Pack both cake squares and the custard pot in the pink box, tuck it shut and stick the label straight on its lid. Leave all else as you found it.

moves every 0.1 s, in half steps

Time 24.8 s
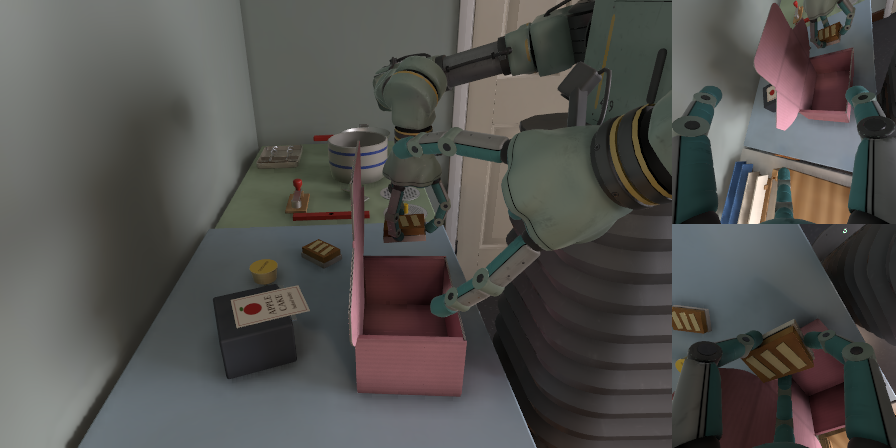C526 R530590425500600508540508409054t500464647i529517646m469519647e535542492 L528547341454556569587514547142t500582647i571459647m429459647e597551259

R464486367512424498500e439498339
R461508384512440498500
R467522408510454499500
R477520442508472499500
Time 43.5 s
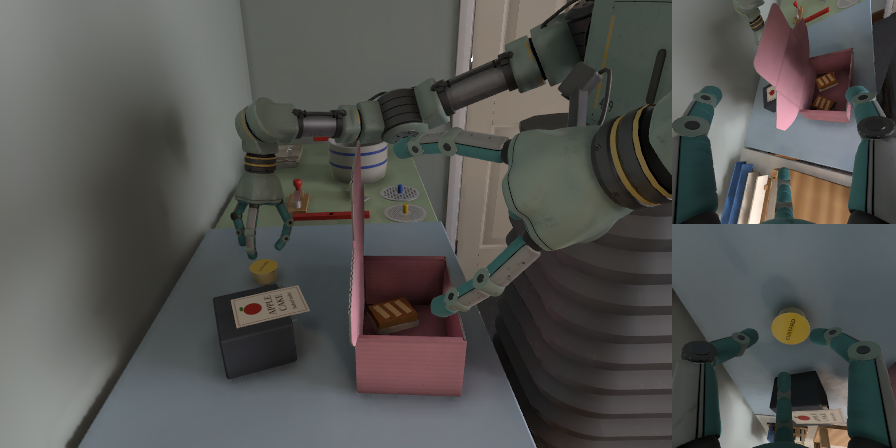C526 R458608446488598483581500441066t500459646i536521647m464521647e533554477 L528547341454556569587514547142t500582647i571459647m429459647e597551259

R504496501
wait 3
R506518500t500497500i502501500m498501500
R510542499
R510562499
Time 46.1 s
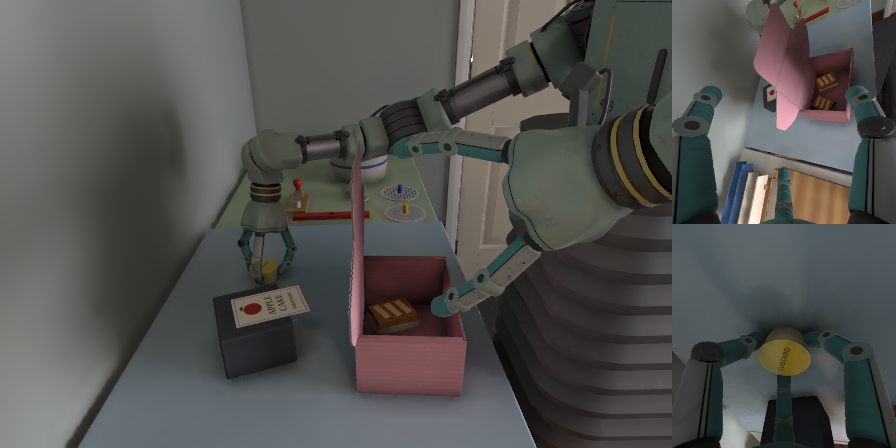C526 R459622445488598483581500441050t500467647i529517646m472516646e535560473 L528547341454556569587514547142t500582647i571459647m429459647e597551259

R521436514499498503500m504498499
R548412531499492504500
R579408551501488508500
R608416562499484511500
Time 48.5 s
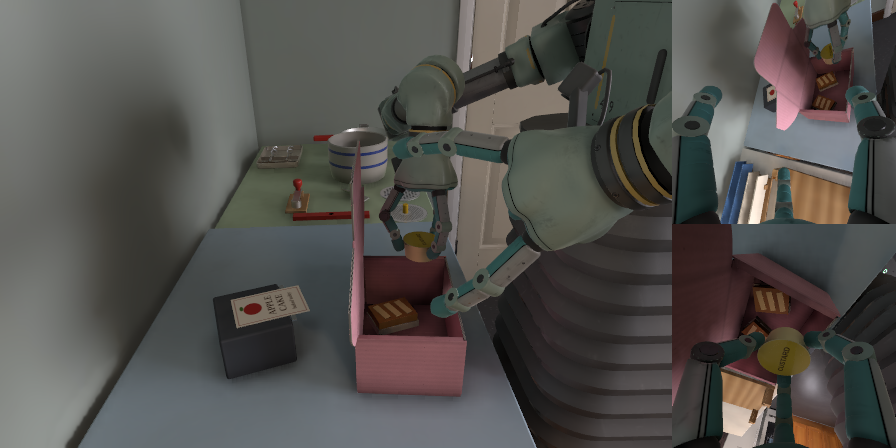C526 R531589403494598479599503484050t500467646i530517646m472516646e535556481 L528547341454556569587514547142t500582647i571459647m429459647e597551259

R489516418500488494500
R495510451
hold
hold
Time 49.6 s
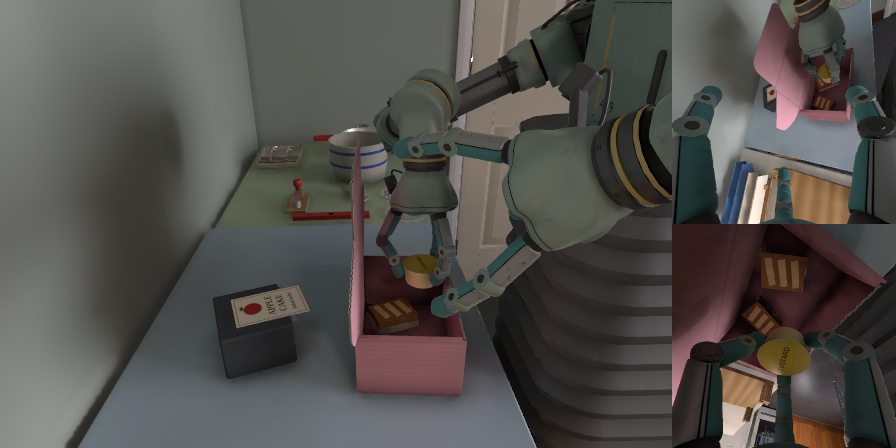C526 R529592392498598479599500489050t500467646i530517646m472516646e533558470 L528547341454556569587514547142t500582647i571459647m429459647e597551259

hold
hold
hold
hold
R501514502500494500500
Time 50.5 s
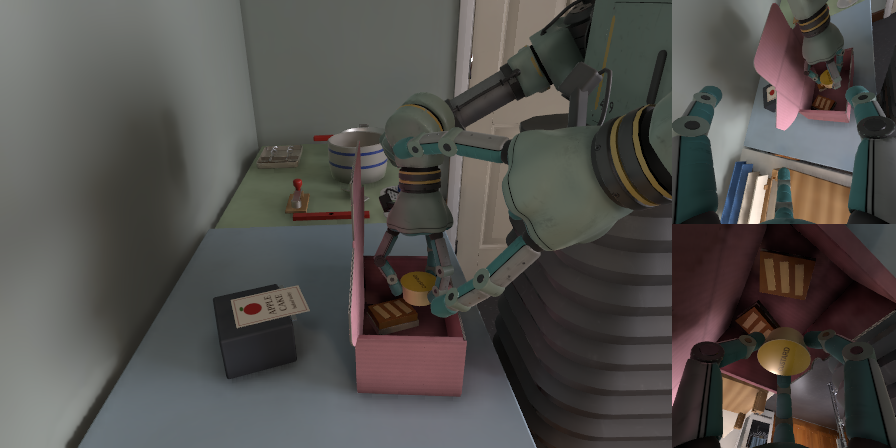C526 R528601392500598479600499495050t500467646i530517646m472516646e537565469 L528547341454556569587514547142t500582647i571459647m429459647e597551259

R503596501
R503592503
R503584501501500502500
R503570503
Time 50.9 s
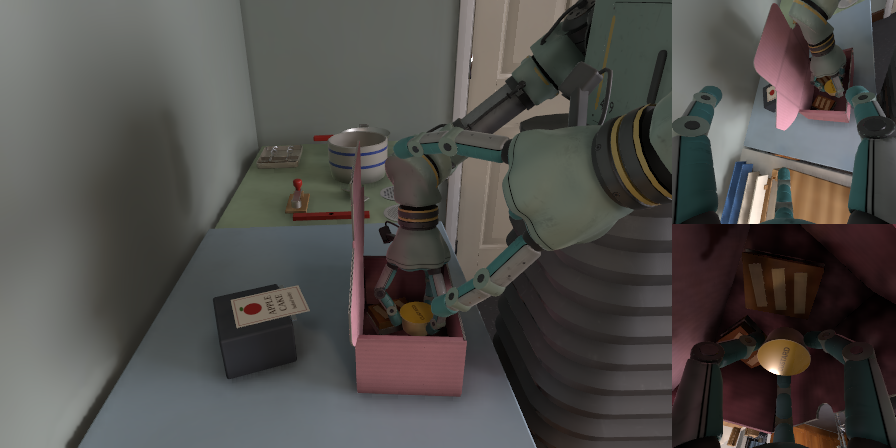C526 R528615392499598479600500495050t500467646i530517646m472516646e546577468 L528547341454556569587514547142t500582647i571459647m429459647e597551259

R503556501
R503536501
hold
hold
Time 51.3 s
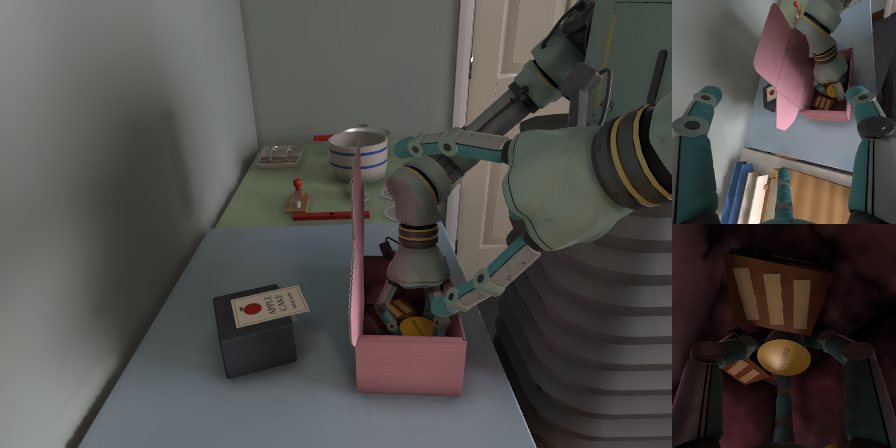C526 R529621392499598480600500495050t500467646i530517646m472516646e551582468 L528547341454556569587514547142t500582647i571459647m429459647e597551259

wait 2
Rt500502500i498499500m501499500
Rt500501500i500500501m501500500
Rt500498500i501501500m499501500
Rt500497500i503501500m498501500
R503500503t500496500i504502500m496502500
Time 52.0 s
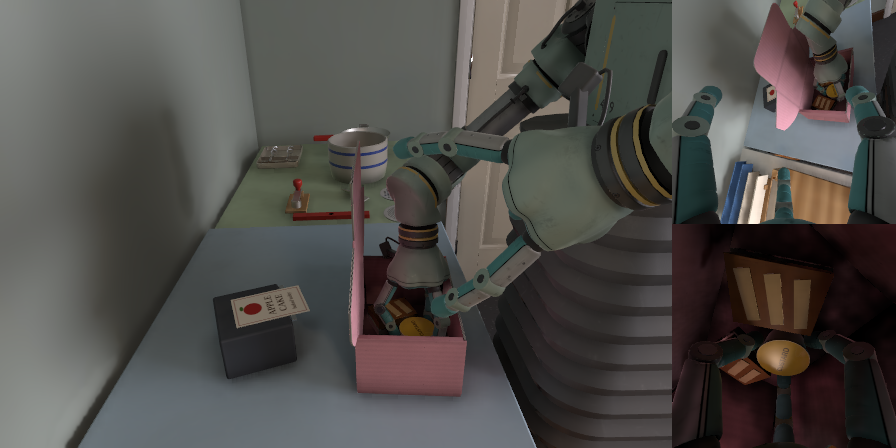C526 R528621392499598480600500495053t500464647i530517646m470517647e551582468 L528547341454556569587514547142t500582647i571459647m429459647e597551259

Rt500496500i506503501m495503500
Ri507504501
Rt500498500i508505501
Ri509505501
Rt500499500i509505501
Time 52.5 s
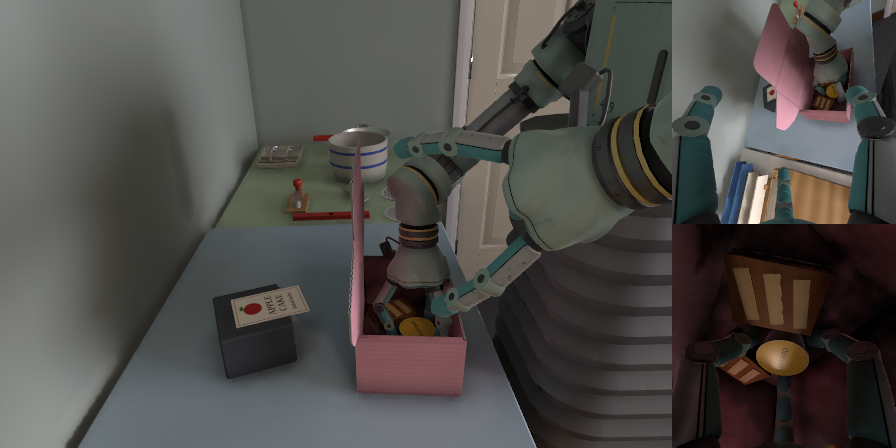C526 R529621392499598480600500495062t500461647i533519646m466520647e551582468 L528547341454556569587514547142t500582647i571459647m429459647e597551259

R503486501e499498496
R503462501i508505502
R503430501i507504502
R501402502i498499500
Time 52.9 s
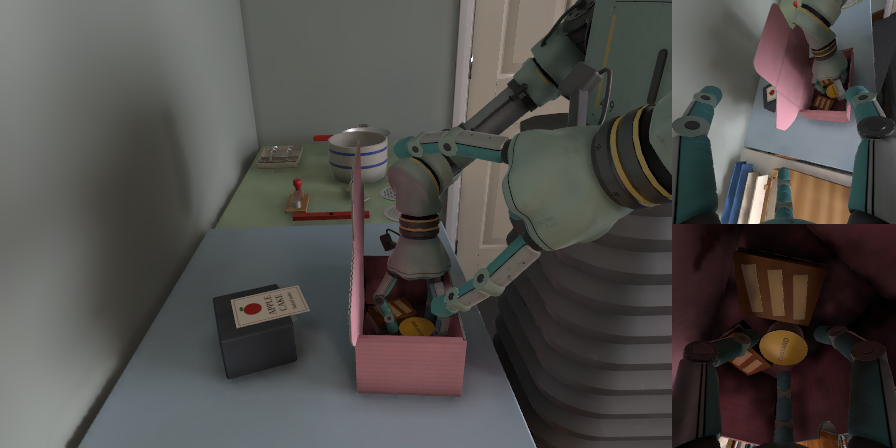C526 R529616392499598480600500495068t500460647i541524647m466520647e549580468 L528547341454556569587514547142t500582647i571459647m429459647e597551259

R501386502i495497500
R501378502i494497499e426406505
R505372515501500504500e431396514
R508368539503500510500e438384534
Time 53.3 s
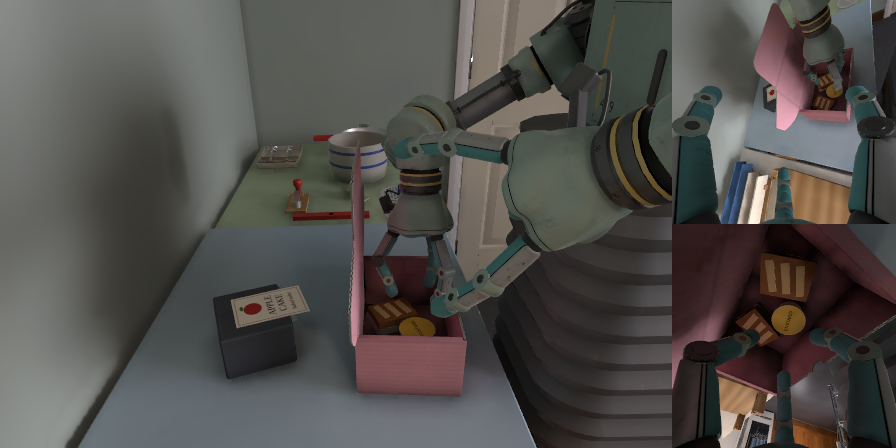C526 R529598392498598480600501495064t500460647i535521647m466520647e538567469 L528547341454556569587514547142t500582647i571459647m429459647e597551259

R510370572505502517500i499499500e449374558
R511378599509502520500
R508390619510504524500
R501398628512504524500
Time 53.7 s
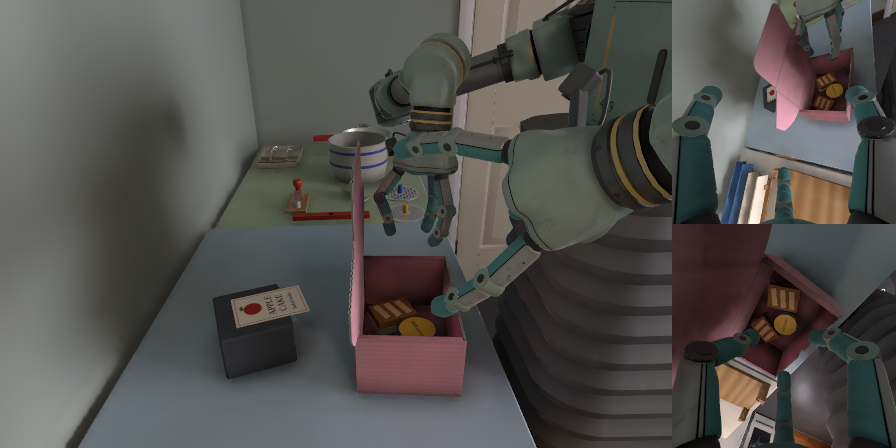C526 R529581404488598483599511494063t500460647i535520647m466520647e531547480 L528547341454556569587514547142t500582647i571459647m429459647e597551259

R485406631514504523500e515396608
R468414630512506519500
R446422628514506517500
R428430624513506515500
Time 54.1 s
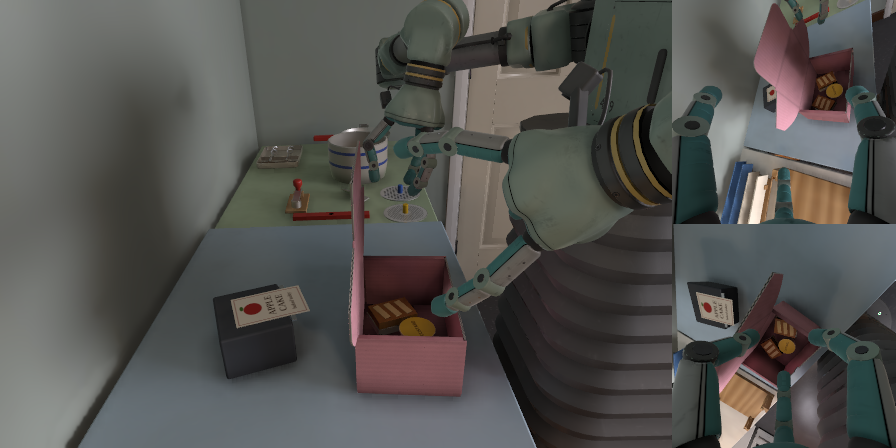C526 R523566426476597490597524492063t500460647i534520647m466520647e535532497 L528547341454556569587514547142t500582647i571459647m429459647e597551259

R410438619512504513500
R397444612512504511500e540488561
R391450606510504512500
R389456600509504510500
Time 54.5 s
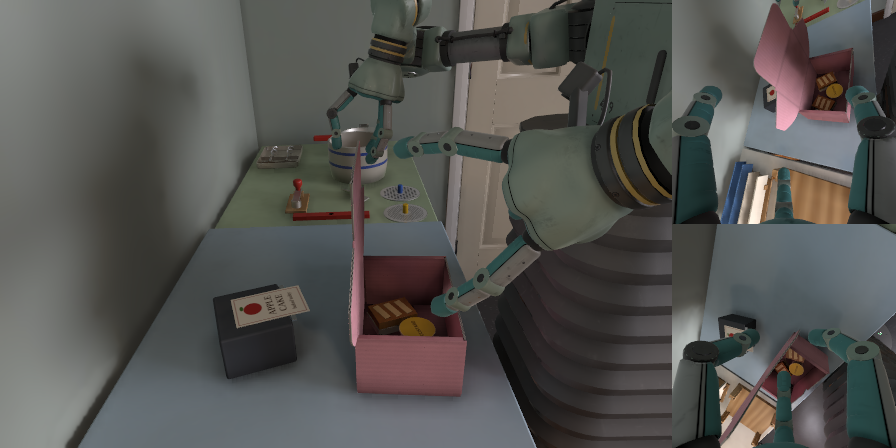C526 R510559441471595496595529492063t500460647i534520647m466520647e541528508 L528547342454556569587514547142t500582647i571459647m429459647e597552259

R396460590509504510500
R409466577509502508500
R432474557508502506500
R461484535
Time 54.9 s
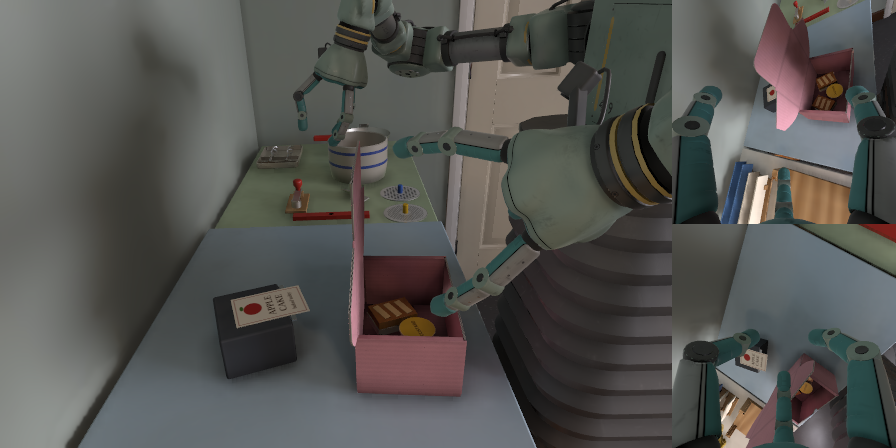C526 R495554454467594500594533492063t500460647i534520647m466520647e543528510 L528547342454556569587514547142t500582647i571459647m429459647e597552259

hold
hold
hold
hold
B496502500
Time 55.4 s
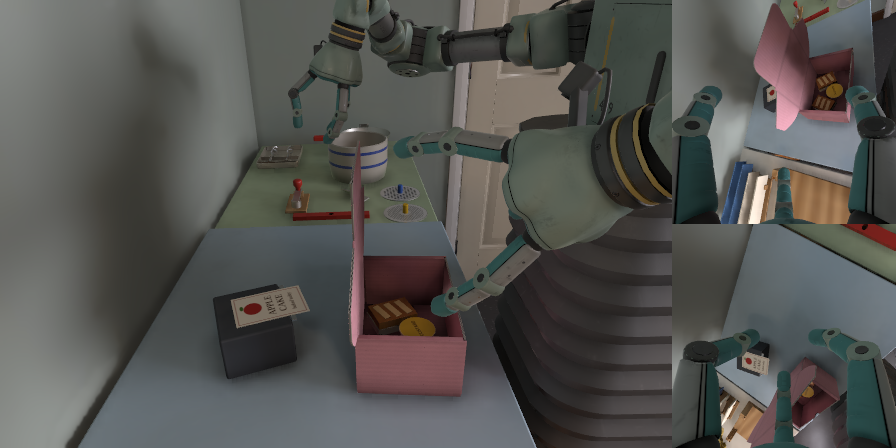C526 R492553456466594502594534492063t500460647i534520647m466520647e543528510 L528547342454556569587514547142t500582647i571459647m429459647e597552259

B486508500
B471517500
B460524501
B456526501
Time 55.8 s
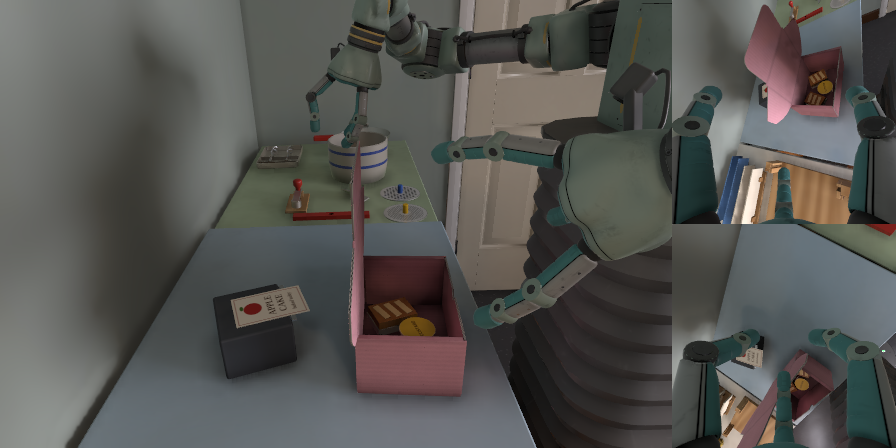C526 R500554451467594501594533492063t500460647i534520647m466520647e553527505 L536547337454557568587514547142t500582647i571459647m429459647e607552253

B460523501
B472517500
B487508500
R480510515497500499500
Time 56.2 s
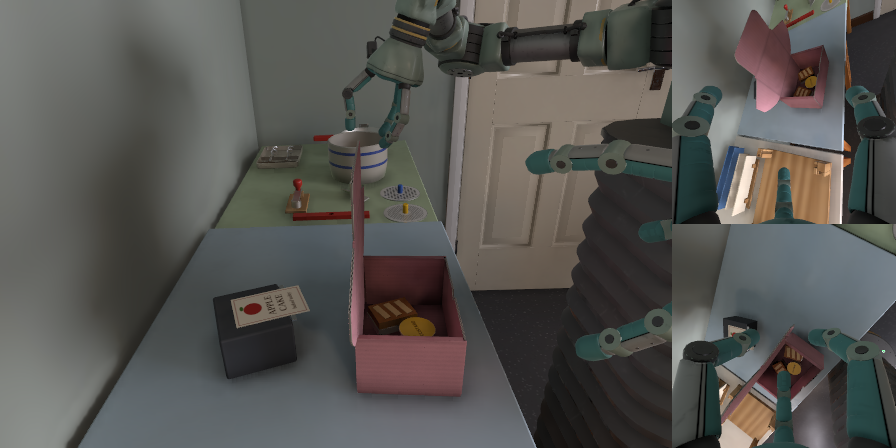C526 R515552441465594502594535492063t500460647i534520647m466520647e564528496 L551547327453555569587515547142t500582647i571459647m429459647e618551246

hold
hold
hold
hold
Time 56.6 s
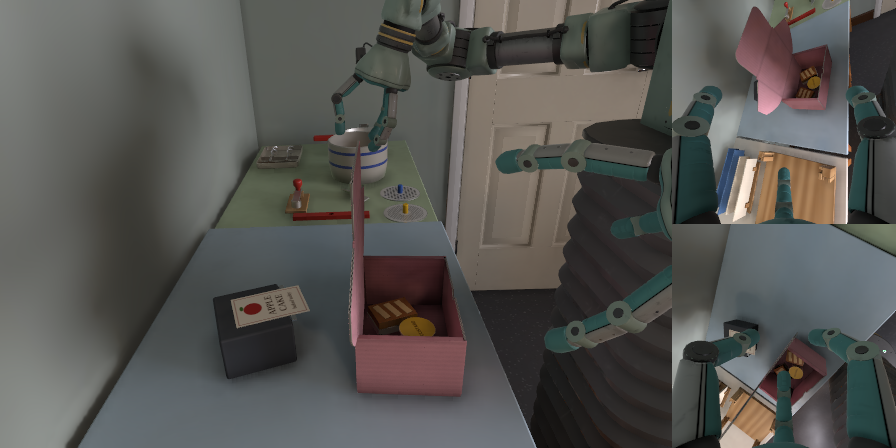C526 R512553443466594501594534492063t500460647i534520647m466520647e564528497 L548547329454556569587514547142t500582647i571459647m429459647e618552246

hold
hold
hold
hold
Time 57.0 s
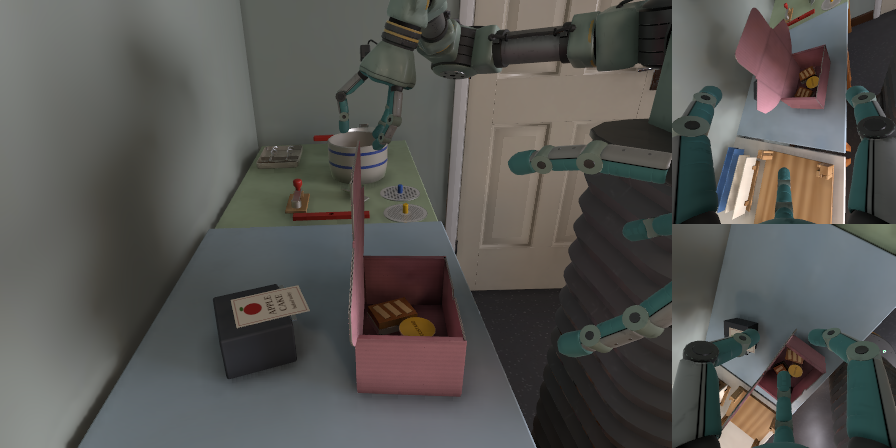C526 R513553442466594501594534492063t500460647i534520647m466520647e564528497 L549547328453556569587514547142t500582647i571459647m429459647e618552246

R501500504
hold
hold
hold
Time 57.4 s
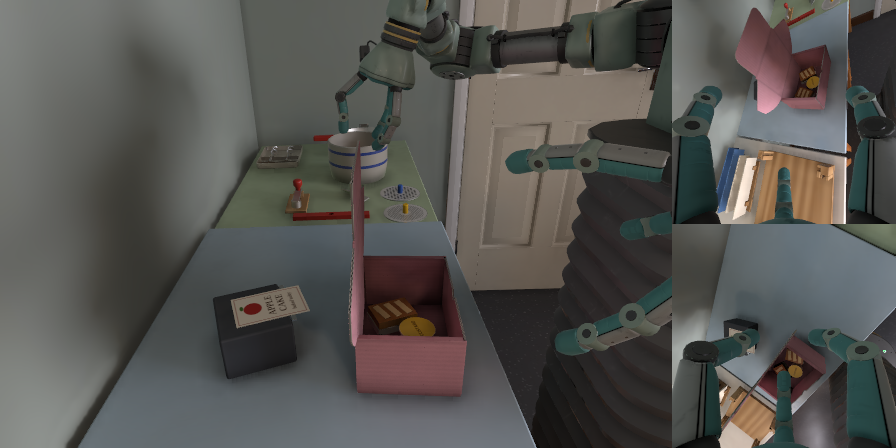C526 R513553443466594501594534492063t500460647i534520647m466520647e564528497 L549547328453556569587514547142t500582647i571459647m429459647e618552246

R499502490503478497500t500505500i496497500m505497500 L491500511493502498500t500495500i495503500m505503500
R493510479505458494500t500512500i490494500m511494500 L477502520484502495500t500488500i489506500m511506500
R490514469504438492500t500512500i490494500 L467502529476502491500t500488500i490506500m510506500e408444500
R487516466503432491500t500505500i495498500m504498500 L462504531474502489500t500490500i491505500m509505500
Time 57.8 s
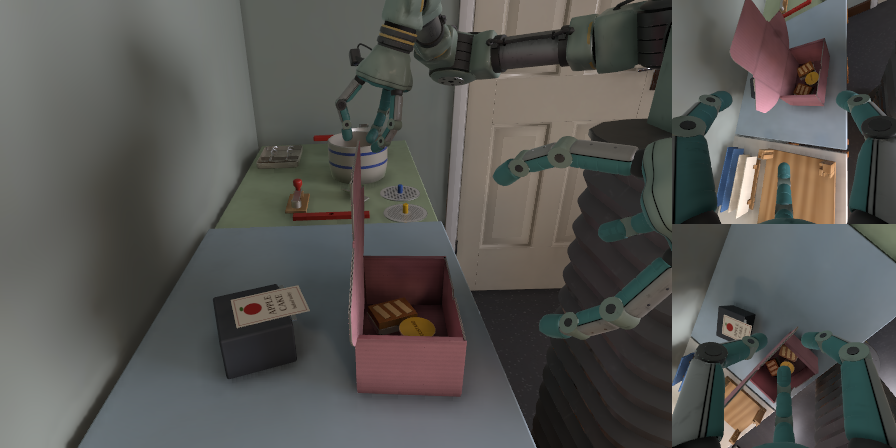C526 R512554439469595496594532512043t500471647i526515647m474515647e563531495 L545548331456562565588515545124t500570647i561465647m439465647e612546245

R489516466500430492500t500504499i494497498m506497498e484534469 L458504534472502490500t500494500i491506500m509506500
R490514469497432490500t500503500i496498500m503498500e487534473 L451506543469506489500t500495500i490506500m510506500
R492514473493436492500t500504499i496498499m505497499 L442508548465508488500t500495500i490506500m510506500
R490514476487438492500t500501501i500500501m500500501 L428510558460512485500t500494500i490505500m510505500
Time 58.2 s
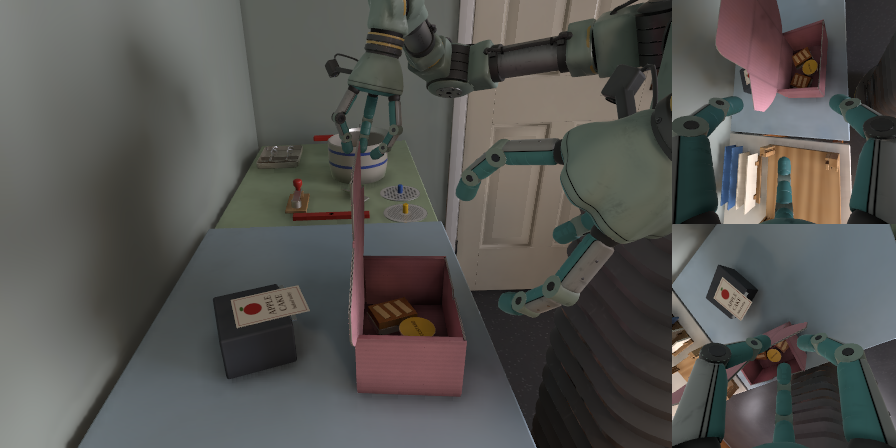C526 R510557434477596485586527544034t500474646i522513646m478513646e561536491 L538550336462575555590516540103t500563647i550471647m450471647e592543251

R487518479480438490500t500501500i499499500m502499500 L408514569455516483500t500493500i490505500m510505500
R486520481476440489500t500504499i495497498m505497498e495544472 L392520578454522481500t500492500i490506500m510506500
R489526487473448488500t500501500i499499500m500499500e497538476 L378526580458530480500t500491500i490506500m510506500
R493526490478460490500m499500500e498530482 L375532575466534479500t500491500i490506500m510506500
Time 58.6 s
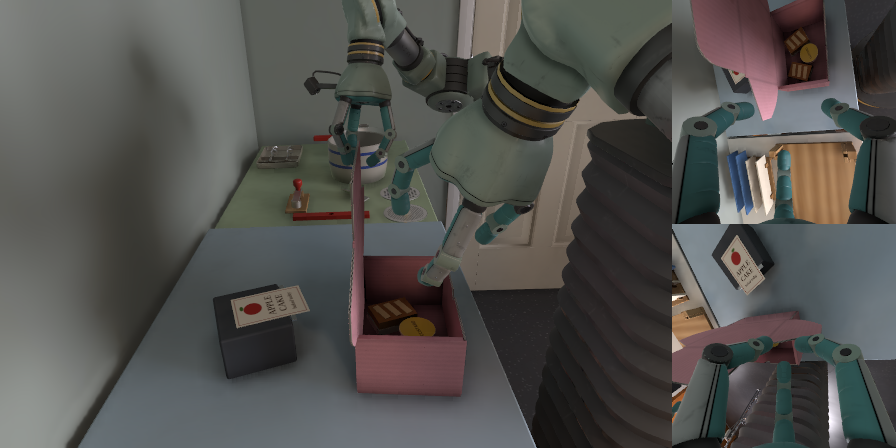C526 R508561431490594469571529565030t500476646i520511645m480511646e560542487 L521554347477589540596514525079t500554647i539478647m461478647e567536267

R498518494486476494500 L376534566476538476500t500491500i490506500m510506500
L386538559488538474500t500491500i489506500m511506500
L406540546497534476500t500489500i489506500m511506500
L429538535502528480500t500488500i490506500m510506500
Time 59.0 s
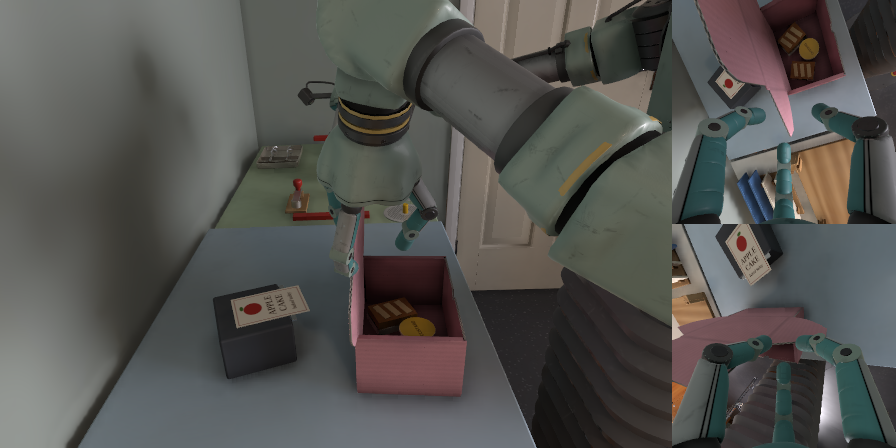C526 R508563430495593464566530569033t500475647i521512646m479512646e560544486 L504560356497593536600502505053t500542647i527485647m473485647e552529284

L459526521t500487500i495503500m505503500
Lt500487500i496502500m504502500
Lt500497499i496502499m504502499
Lt500490496i485509493m515509493
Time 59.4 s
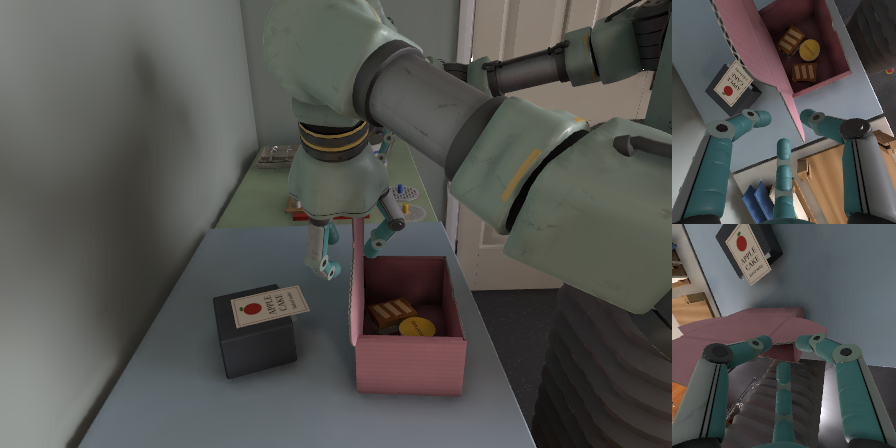C526 R508563430495593464566531569033t500475647i521512646m479512646e560545486 L500563358502593537600498500037t500530647i522487647m478487647e549528290

Lt500497499i499501499m501501499
Lt500489498i491505496m509505496
Lt500503502i508496503m492496503
Lt500500501
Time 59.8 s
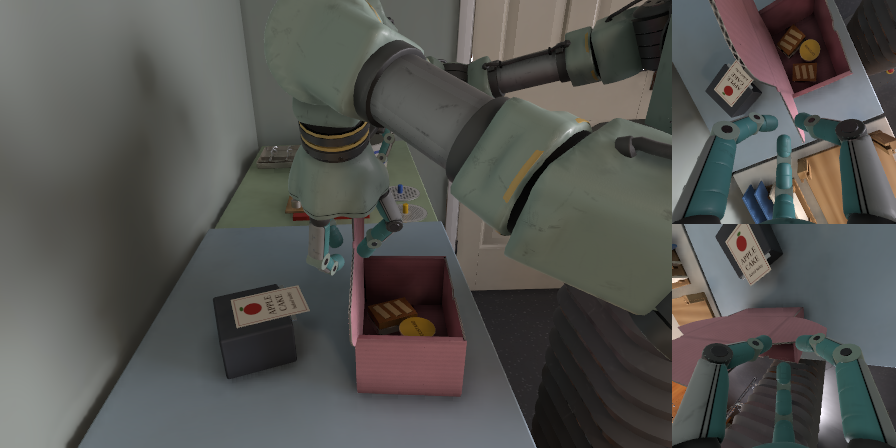C526 R508563430494593464566530569033t500475647i521512646m479512646e560545486 L500563358502593537600498500025t500524645i516491645m484491644e549528290

R501496497 L504496499
L504494499
hold
hold
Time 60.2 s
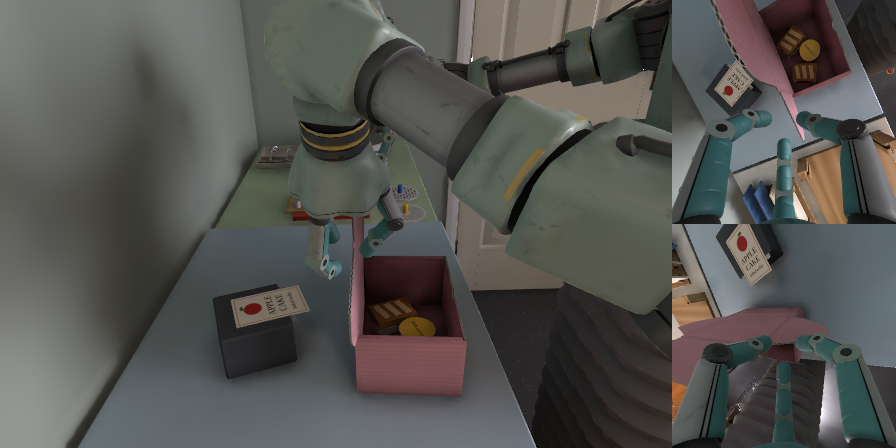C526 R508563430494593464566530569033t500475647i521512646m479512646e560544486 L501562358502593537600498500033t500525646i522488646m478488646e549528290

hold
R500518500500500494500 L502520499498500492500
R498542501500504485500 L500544500495494485500
R496566501499520471500 L496568501493478471500
R494576502499542458500 L494576500491458459500e484534549
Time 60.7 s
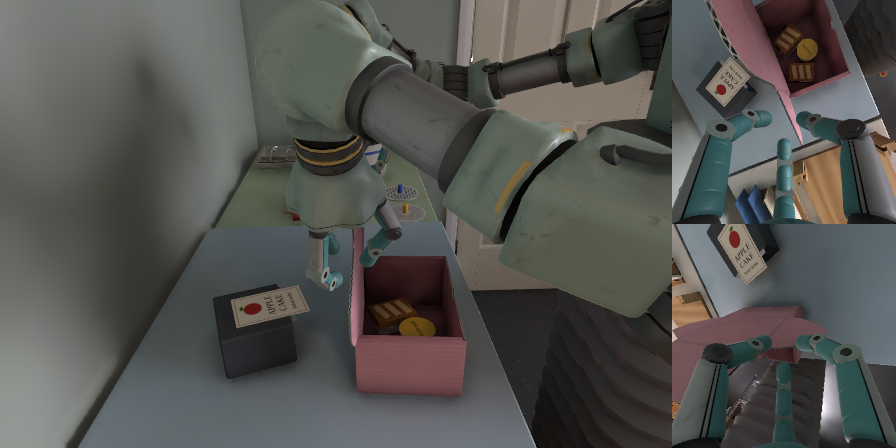C526 R508566430498593464568528568033t500475647i521512646m479512646e560546485 L501566358505593536600494501034t500525646i522488646m478488646e548530292

R499566503499566450500 L497568499489434451500
R504552501500582448500 L506552498488418447500
R520530498501594451500 L520532498489406451500
R534516496501600458500 L535516499491400459500
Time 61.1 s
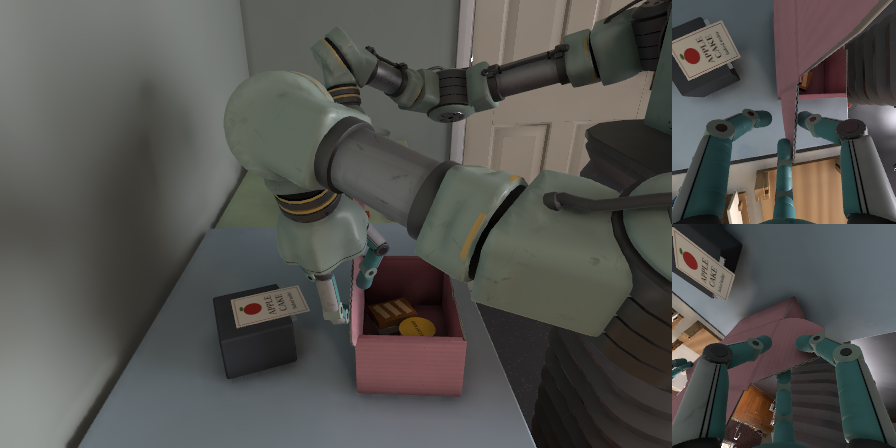C526 R508577430510592462593505536033t500475647i521512646m479512646e560547485 L500577358518592535586468540034t500525646i522488646m478488646e547535297

R545506490500602466500e534508542 L546506500494398468500e529564472
R548502485500604475500i500501501e539514544 L549502503494396475500e536572468
R546500479498604480500i500502501 L549500510498396480500e540578473
R542498474497604484500i499503501m500499501 L545500515499396484500t500500501e540576479
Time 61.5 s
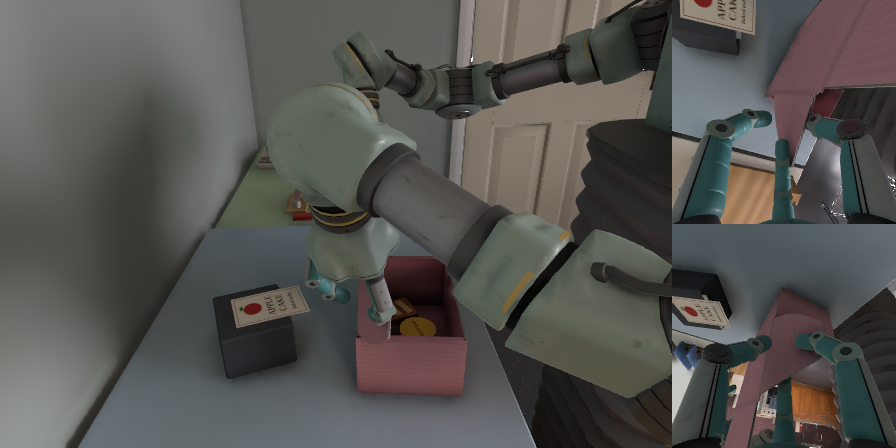C526 R514578428502591458598489483034t500475647i523510647m478513646e566548492 L507578358512591540548459578035t500525646i522488646m479485646e552545292

R537498470495602485500i498503500 L542500520502396485500m499503500e537574490
R533498466494602487500i497504499 L539498525504396486500m499504500
R528500462490600488500m500499500 L535498531508398487500t500499500e529556499
R525500459486600490500 L532498534511398488500m499505500e522538497
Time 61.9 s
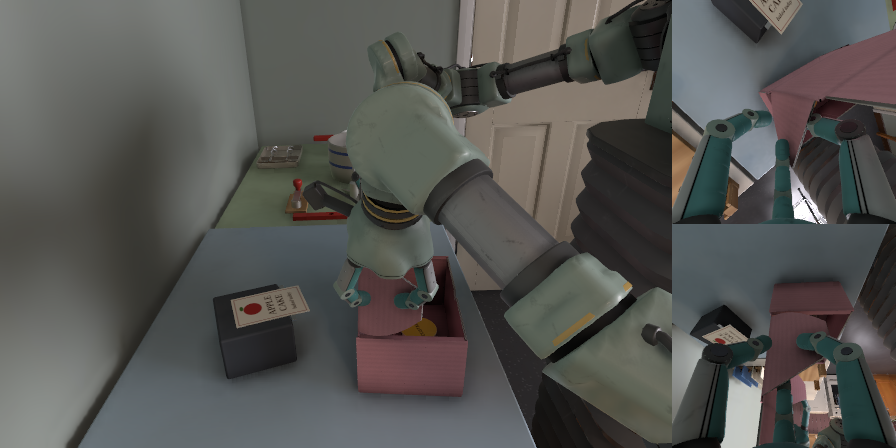C526 R518578424486590459574482435034t500475647i523512647m478512647e571548497 L512578362495590543499457590035t500525647i522488646m479485647e558556290

R518500457483600493500i497503500 L526500536515400489500e517522493
R513500456480596496500i497503500 L520500538518402492500m499505500e512514492
R505498456480586502500 L515500539520414498500t500500499e508510493
R502498460482568508500i498503500 L510500537520432504500e505504494
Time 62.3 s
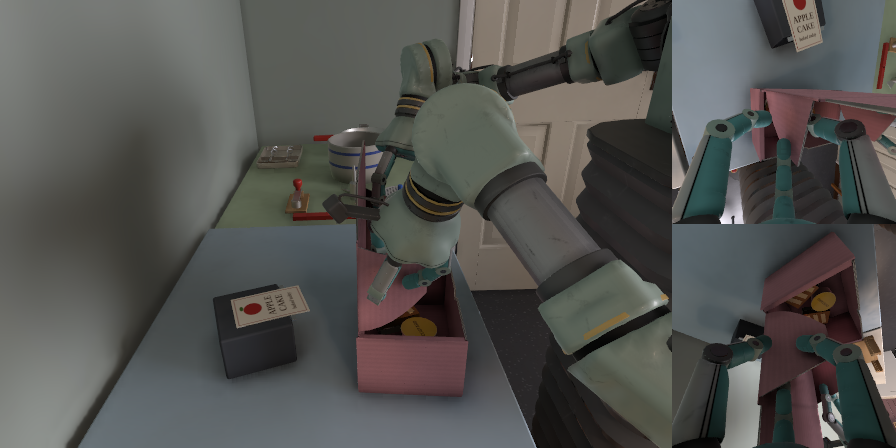C526 R520579419471588462539475411033t500475647i521512646m478512647e572550497 L515579367479588543458452577034t500525647i522488646m478487647e560559288

R500496475491536511500 L505498523511466509500e500488487
R501496491502502512500 L502494508500500513500e497476482
R504492511517462514500 L501492489486538517500t500499500
R505492523530434516500i500502501 L500490475475566520500
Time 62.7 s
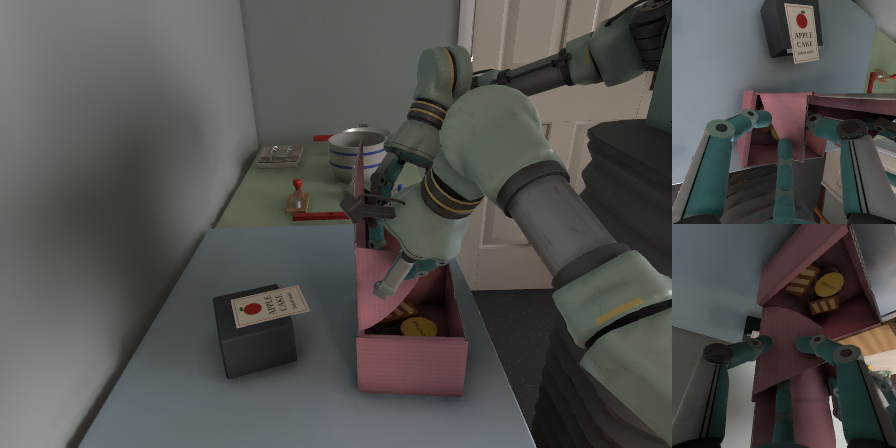C526 R519578415459584465526474407033t500475647i520514646m478512647e571552496 L515578370467584543450446568033t500525646i522488646m479489647e560556286

R503490530538414520500e504484511 L497490470469586527500m499501500
R499490532541404523500i501500501e500486508 L494490468465596530500m499500500
R495488531539400523500i501500500e499490504 L490490469466600532500m499499500
R493488530538398526500i501499500 L489488472468600531500
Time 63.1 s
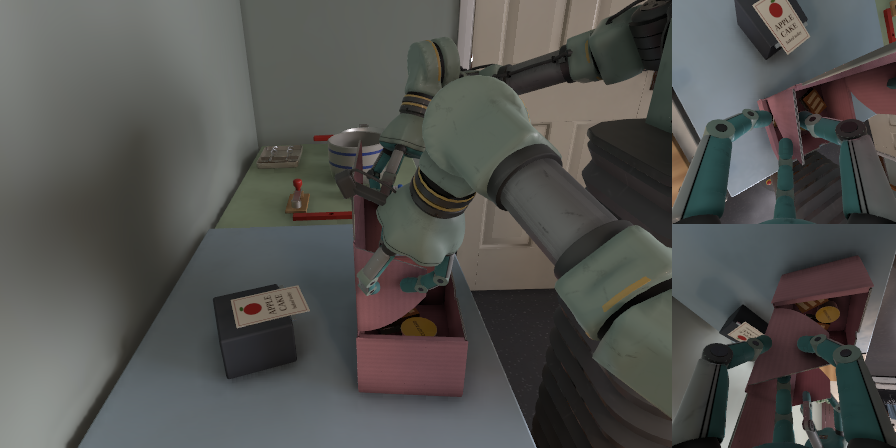C526 R520577420467588465567496426034t500475647i521514647m478512647e572550498 L514577366475588541495456590033t500525646i522488646m478490647e559547281

R492482528533398525500 L486482475472600530500m500499500
R491476524529400525500 L486476477477600528500m500499500
R490458522518412517500i500499499 L485458480485588519500m501499500
R488442521508428506500 L485442480494572508500
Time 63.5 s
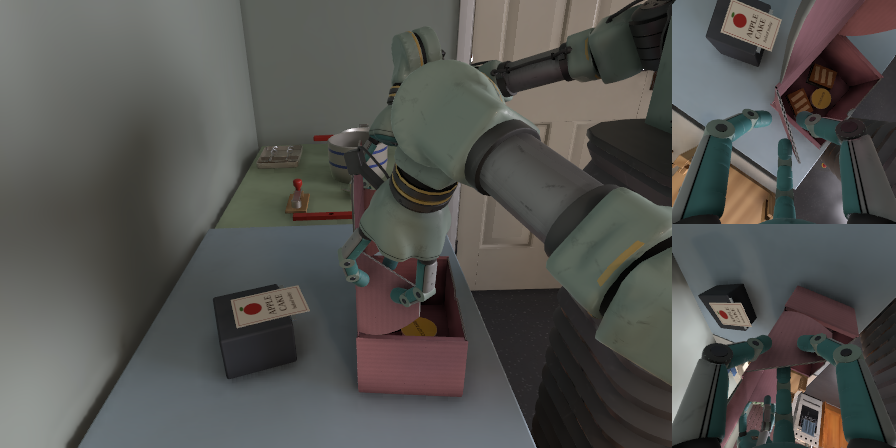C526 R518575424475590464594515470034t500475647i522513647m478512647e571547498 L512575362483590540547471584034t500525646i522488646m478488647e557538279

R485430526497460490500 L481428479501540489500
R482426531490488476500 L477426474507512475500
R484432535486510469500 L476432472508490466500
R486442534486520469500 L480444469508480466500
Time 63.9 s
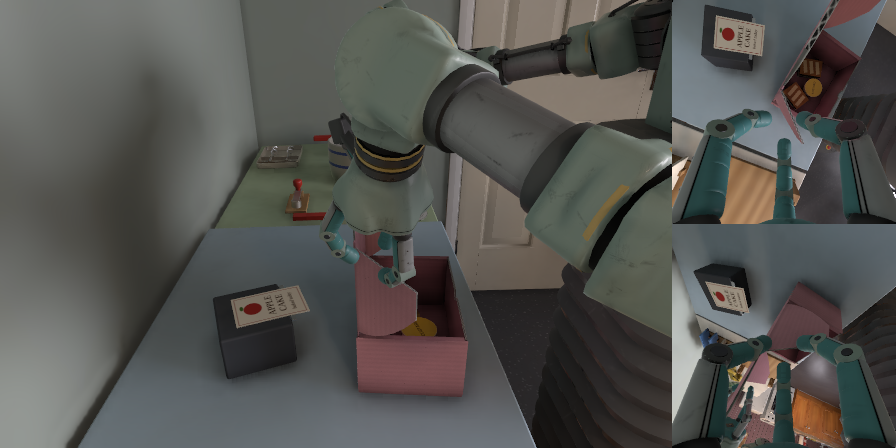C526 R516564428488590458599506485033t500475647i522513646m478512647e568538499 L509565358497590543556466575034t500525646i522488646m478488647e554529280

R493462525491518478500 L486462477505482475500
hold
R502490506498504494500 L501488496
hold
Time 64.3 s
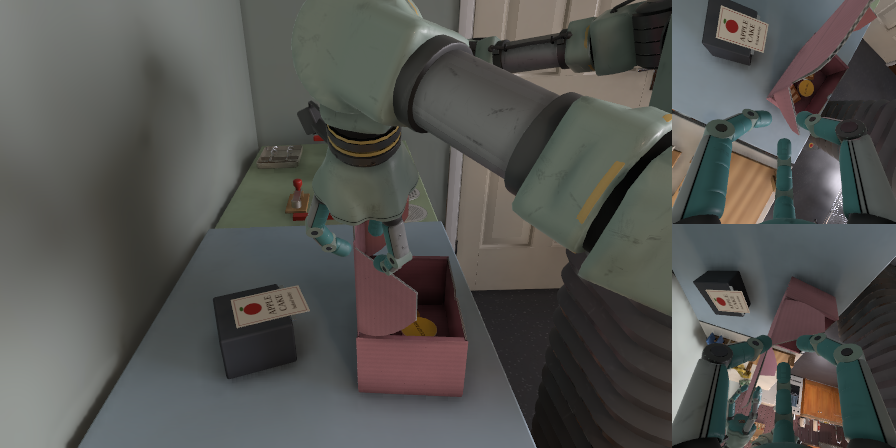C526 R515560431493589455597496477033t500475647i522513646m478512647e568534500 L507560356503589545546458578034t500525646i522488646m478488647e554526281

R502496499 L504496499500500500500
hold
hold
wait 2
R490488509489516487500t500496500i503502500m497502499 L484488490508488485500t500505500i504497500m496497500
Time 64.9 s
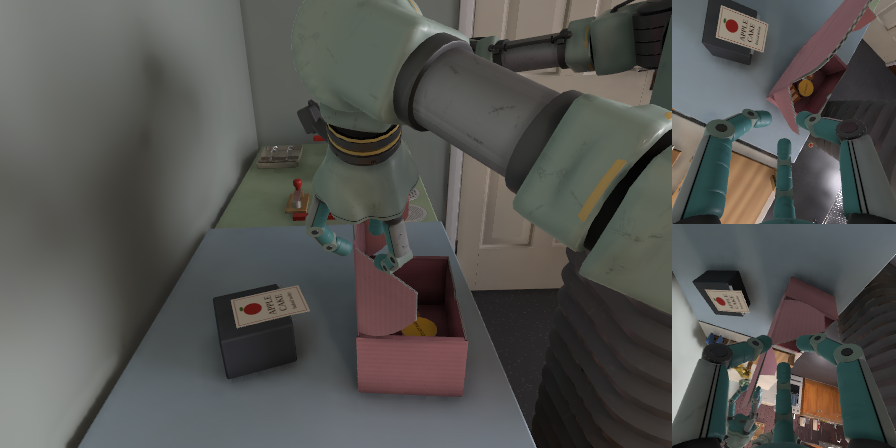C526 R514560431494589455597495478033t500475647i522513646m478512647e568534500 L507560356503589545546458578034t500525646i522488646m478488647e554526281

R476480516478530471500t500487500i511506500m490507499 L467480483513474469500t500513500i511493500m489493500
R458474507469546455500t500483500i514508501m486509500 L451474497520458450500t500517500i514491500m486491500
R449474485465552448500i512507500m488507500 L450476522523450440500
R452482446463546455500i507504500 L463482562527456447500e468526571
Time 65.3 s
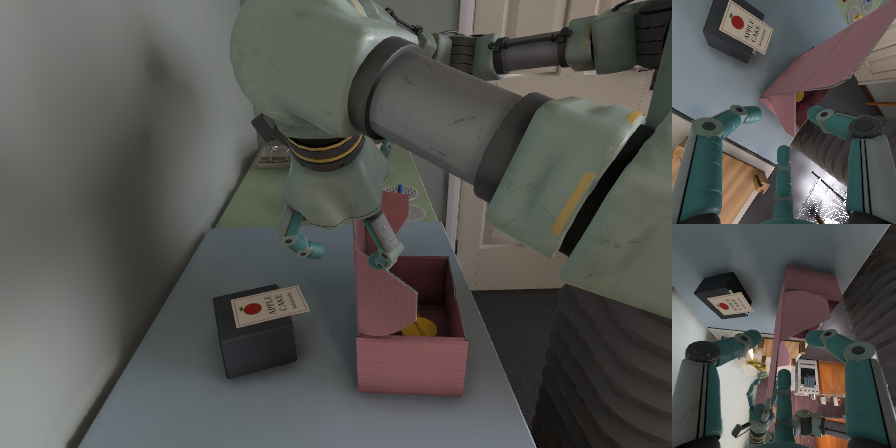C526 R510557432500583445589474462062t500460647i533519647m467519647e566532499 L501557355513583554523445580063t500540647i534480647m466480647e551525285

R462488413464534472500 L483490591528466464500t500502500e473544567
R476496396470516497500 L500496605528486489500m499500500e486558555
R487498397477498520500 L511498601527502512500
R496498413486478542500 L516498585525522538500
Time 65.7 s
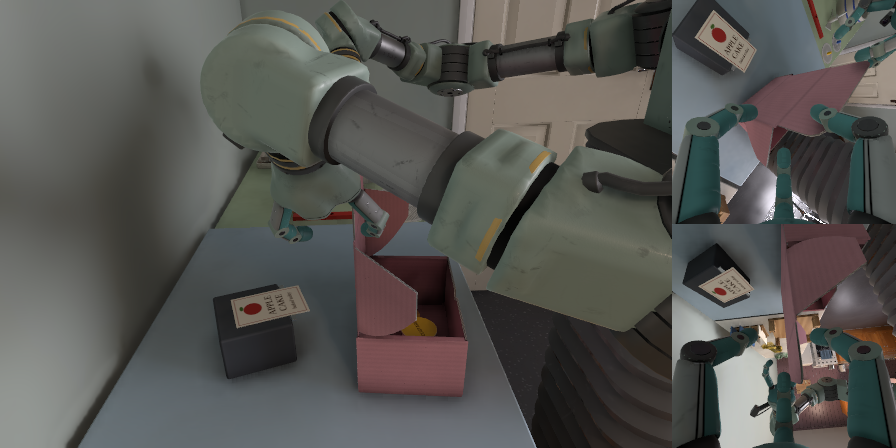C526 R504556418499573431580459457067t500458647i536521646m464521647e562537492 L499556370516573567505432573068t500542646i536479646m464479647e548532294

R505500429494462561500 L521500567521538559500
R521502447501452577500 L531502545516548577500
R537504463509448587500e521568493 L544504526511552589500
R553506475515450596500 L556506512507550596500
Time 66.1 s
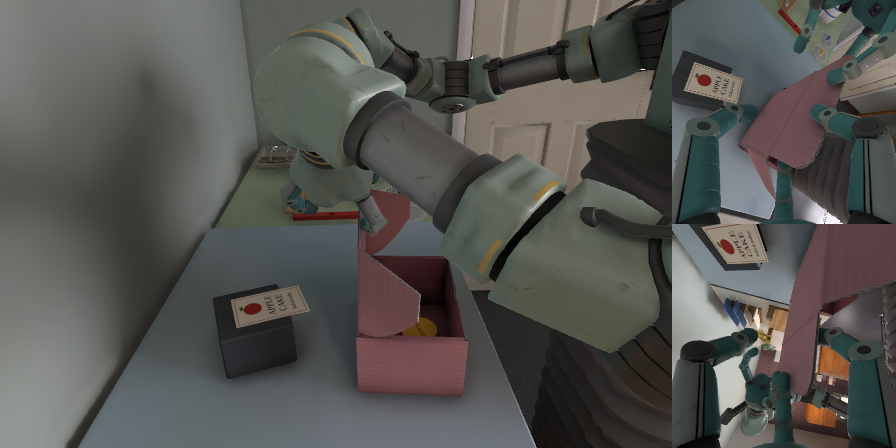C526 R505556409492570429595484474068t500458647i536521646m464520646e563545489 L501556378508570571537432563068t500542646i536479646m464479647e550538293

R559508481520452598500 L562508504502548600500
R560514485525456599500i500498500m501502500 L563514499498544601500
R555522489531462597500i500497500m501503500 L558522498492540601500m503498500
R549528489537472591500i500496500e544570499 L552530498482528596500m504497499e544534453
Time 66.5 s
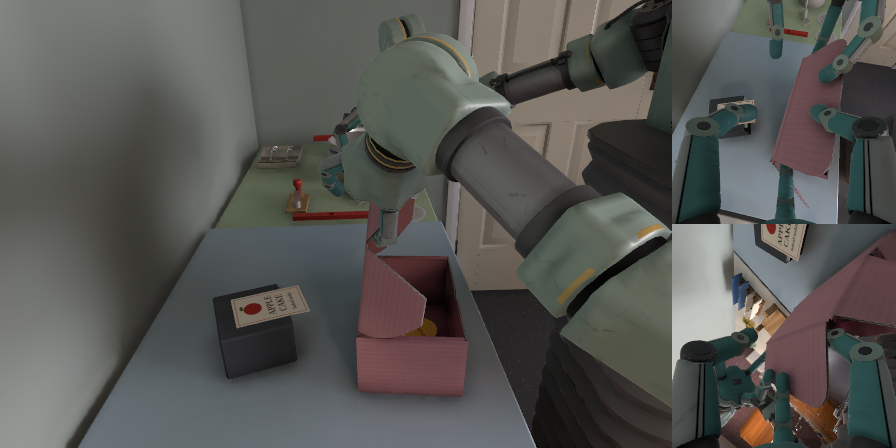C526 R514558406471568432591541502069t500458647i536523647m463520646e569555491 L511558379486568572583468546069t500542646i536479646m461481647e556544283

R543534489544486580500i500496500m501503500e534562489 L544536501473516588500m505497499
R532532488545502561500i500496500m502503500e514546479 L534536502470498570500t500499500m505497499
R522530491540514542500 L524532503472486551500m504497500
R511516496523520520500 L513518500483482524500
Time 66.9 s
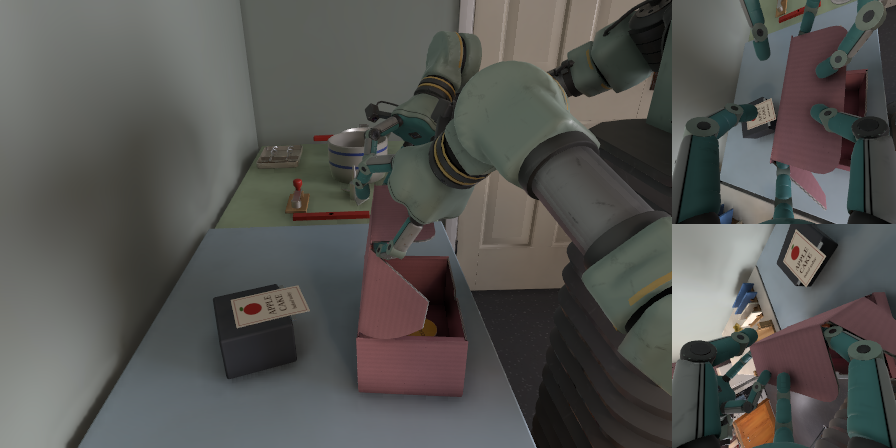C526 R519564405448567446570569518068t500458647i537520647m463521646e573563489 L516564379462567563589510544068t500542646i536479646m466478646e560547279

R503504501504520501500m502502501 L503504497496482501500
R493486513477522474500i499500500 L492486488516478470500m499500500
R489472524458526452500 L483472480530474442500m499501500
R484462536450528436500i499501500 L478462469535470426500m498502500
